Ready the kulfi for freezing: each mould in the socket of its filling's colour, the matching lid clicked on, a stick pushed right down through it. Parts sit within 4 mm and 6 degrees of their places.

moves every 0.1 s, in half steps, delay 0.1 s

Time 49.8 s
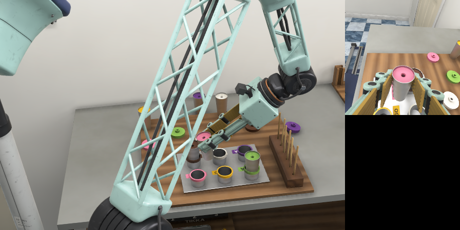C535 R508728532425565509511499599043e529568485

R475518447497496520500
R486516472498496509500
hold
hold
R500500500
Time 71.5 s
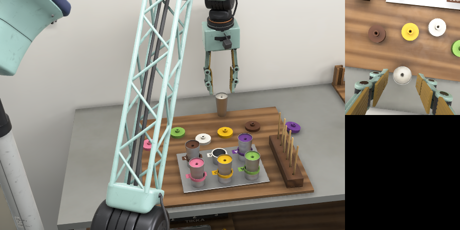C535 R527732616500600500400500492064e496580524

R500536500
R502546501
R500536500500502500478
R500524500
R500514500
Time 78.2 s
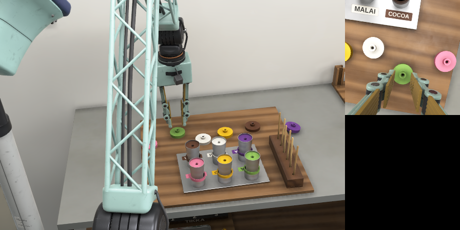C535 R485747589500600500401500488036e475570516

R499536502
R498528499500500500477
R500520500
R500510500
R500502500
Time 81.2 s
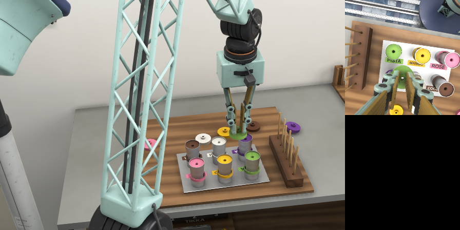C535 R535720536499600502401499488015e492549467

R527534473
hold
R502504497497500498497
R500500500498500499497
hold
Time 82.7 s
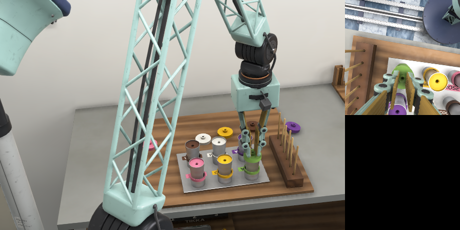C535 R543733527500600500401500488015e502553472

R500528500
R500530500
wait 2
R500516500
R500506500499500502514
R500504500
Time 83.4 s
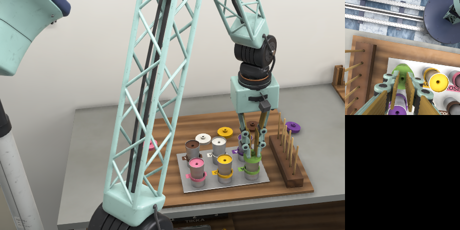C535 R543734527500600500401500488015e502553472

R500504500500500500500
hold
R500498500
R500474500
R502444501
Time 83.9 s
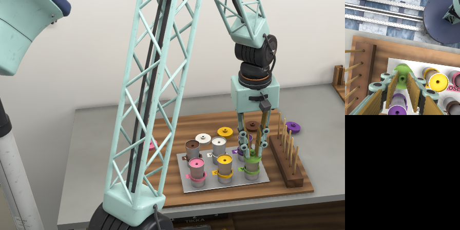C535 R543733527500600500401500488029e502553472

R502412504
R509400512499500502507
R522402528499500504500
R537418547498500509500
R554450569499500512500
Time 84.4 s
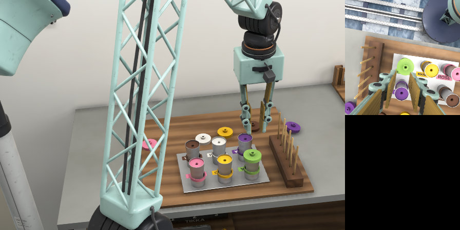C535 R546711531499600500401499488035e493547461

R564486582498500513500
R569516588498500513500
R568530587499500512500
R568536587502500511500
R568540587503500510500
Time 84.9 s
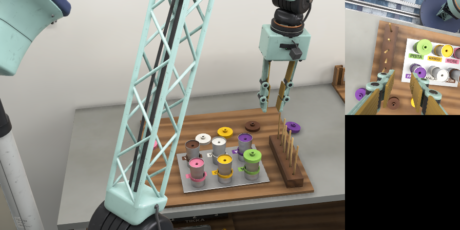C535 R562709552487599497402487488036e509556477

R566544583503500510500
R564548582504502508500
R561556579504502505500
R559564575504500505500
R552578568
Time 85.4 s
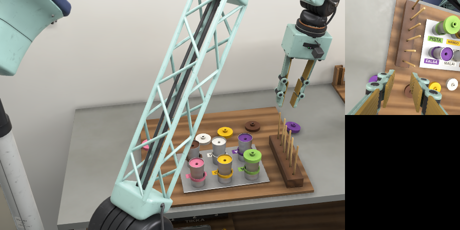C535 R578721573478598497403478489036e529575498

R548588560504500501500
R540590554
R539590548
R530576540
R523558529
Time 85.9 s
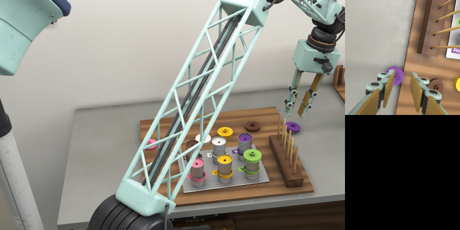C535 R589743587476597497404475488036e543596514

R513530517
R504512505
R500500500
hold
R500504500
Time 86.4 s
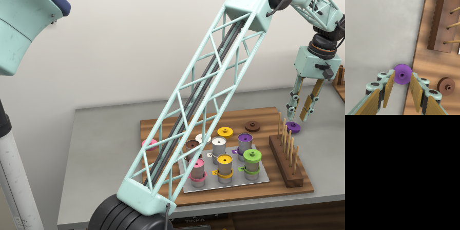C535 R591749590477597498404477488036e546601518

R494516501
R492528501
R492534501
R494528501500500500476
R496518502
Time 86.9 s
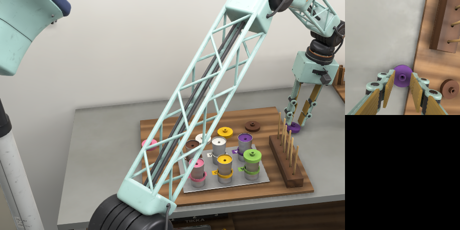C535 R590754590477597498403477488036e547603519

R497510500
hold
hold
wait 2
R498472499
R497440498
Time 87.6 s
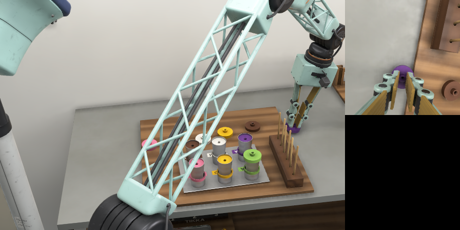C535 R590756590477597498404477488016e547604520

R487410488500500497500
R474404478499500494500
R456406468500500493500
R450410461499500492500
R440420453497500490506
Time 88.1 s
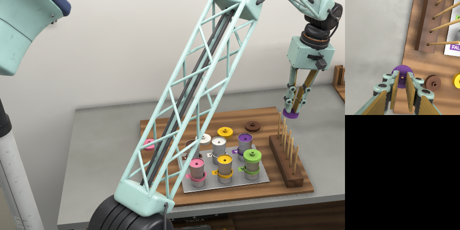C535 R584735586481598500403481488017e537588510

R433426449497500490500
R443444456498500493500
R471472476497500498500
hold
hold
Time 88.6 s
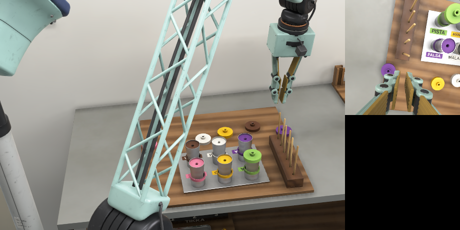C535 R571719576490599501401490489013e520570496

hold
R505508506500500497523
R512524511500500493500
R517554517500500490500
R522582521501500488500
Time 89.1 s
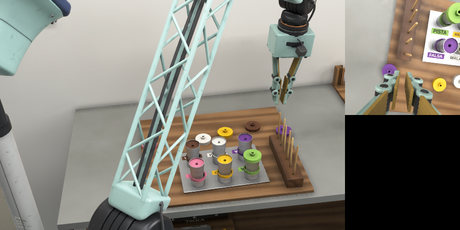C535 R572722577491600500401491489014e521572499

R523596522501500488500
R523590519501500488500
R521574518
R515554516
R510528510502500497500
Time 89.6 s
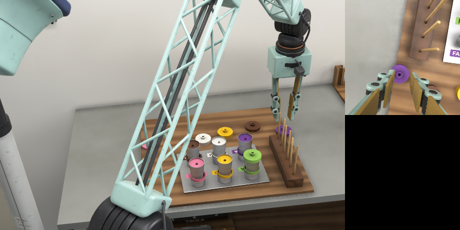C535 R578743582499600499401498488036e527582510

hold
hold
hold
hold
hold
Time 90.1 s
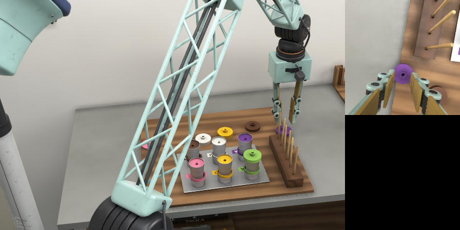C535 R579747584500600500401500488036e528584512

hold
R498498499
hold
hold
hold
R499516502
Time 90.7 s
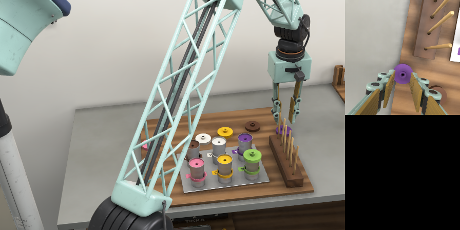C535 R579747583500600500401500488036e527583512

R499532502
R499538502
R500528500501500498477
R500518500
R500512500
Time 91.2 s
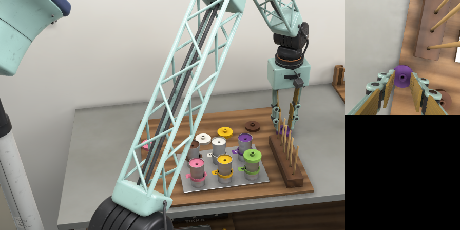C535 R578753583500600500401500488036e529586514

R500504500500500500500
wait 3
R500500500500500500496
hold
hold
R500470500
R498438499
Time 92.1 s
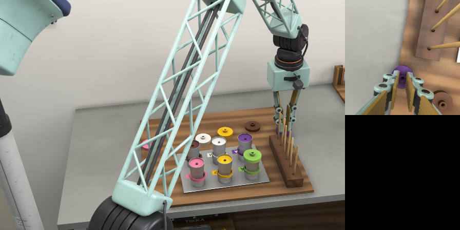C535 R578754583500600500401500488015e529587515

R490406493
R482398487
R469394475
R460400466
R448412457
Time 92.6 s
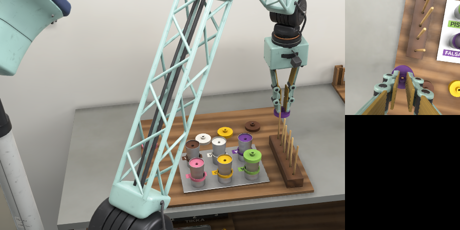C535 R574729580501600501401501489015e521574504

R438420449
R431430442
R426442438
R420464434
R418492432
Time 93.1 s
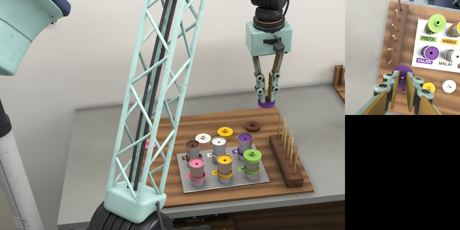C535 R557711566502600502401502489015e505559485

R428534440
R443566453
R459576468
R472558477
R487532488
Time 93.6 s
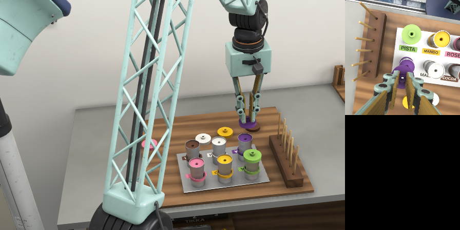C535 R541722553501600500401501488015e498554480

hold
hold
hold
R500514490
R497526483
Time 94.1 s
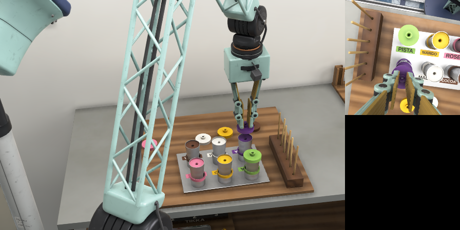C535 R540725552500600500401500488015e498555481

R499530487
R499524494
R500522500
R498522499
R500524500
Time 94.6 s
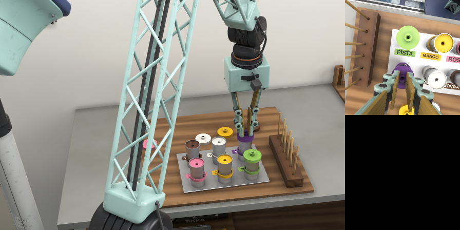C535 R540732550500600500401500488015e500557484

R500524500
R500524500
R500528500
R500528500
hold
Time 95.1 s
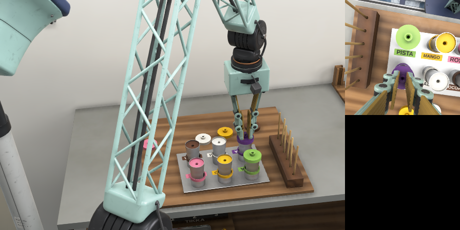C535 R540734549500600500401500489015e502558486

hold
R500516500
R500506500500500500514
R500502500
hold
hold
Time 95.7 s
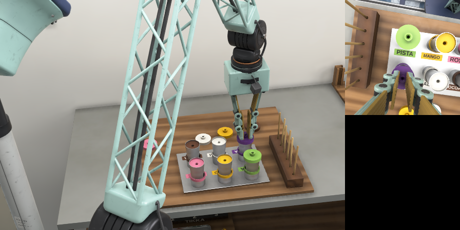C535 R540734550500600500401500488017e501558486

hold
hold
R500500500
R500480503
R503460512500500500507
R512468544
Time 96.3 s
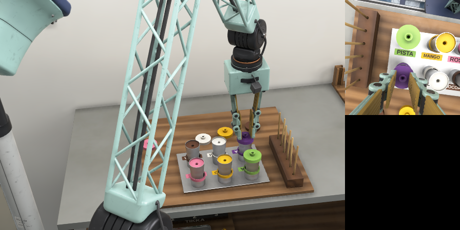C535 R540733550500600500401500488029e501557485

R523498577
R527530595
R526542593
R525550591
R525552591
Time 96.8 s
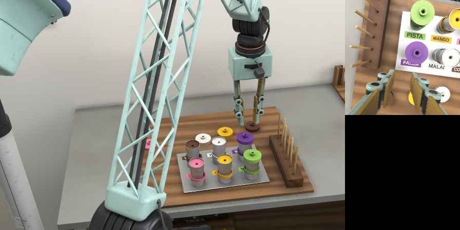C535 R545732568500600499401500489036e505564496

R527550589
R524548582
R519542569
R514530552
R509516529
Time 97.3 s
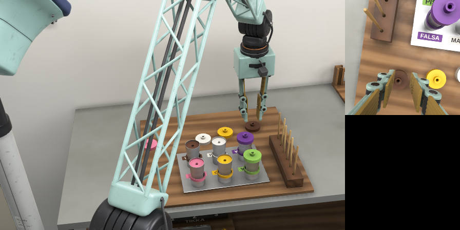C535 R551745589499600498401499489036e512579515

hold
R500500500
R500500500503500500500
R500504500
R500514500
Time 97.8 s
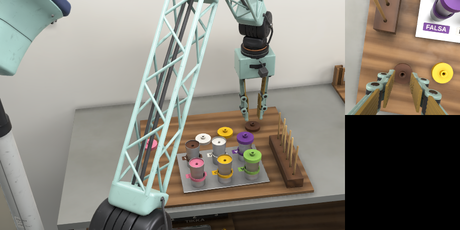C535 R552747593500600500401500488036e513581517

R500528500
R500534500
R500530500500500500476
R500520500
R500510500
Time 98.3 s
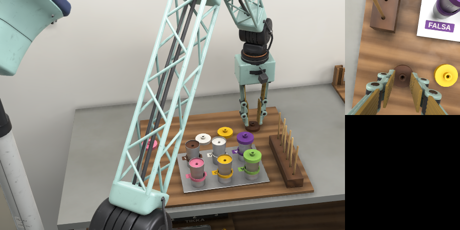C535 R552753593500600500401500488035e514584520

hold
hold
hold
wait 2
R490478493
R477454483
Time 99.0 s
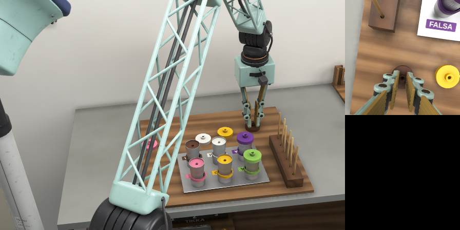C535 R552754592500600500401500488016e515584520

R456440462
R437448447
R426452436
R423454436
R423456436
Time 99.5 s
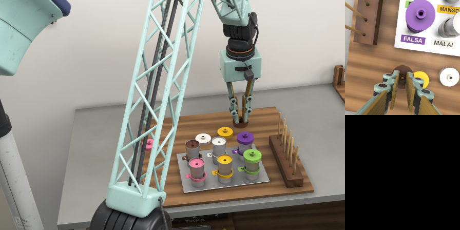C535 R538740581502600502401502489016e504571508

R422456433
R422458433
R422458433
R421460435
R422460433
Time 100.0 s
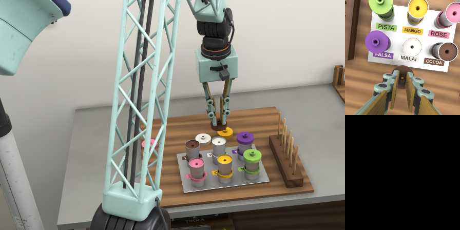C535 R518729563502600502401502489016e490557490

R421466435
R425474437
R439494451
R457510464
R479514482
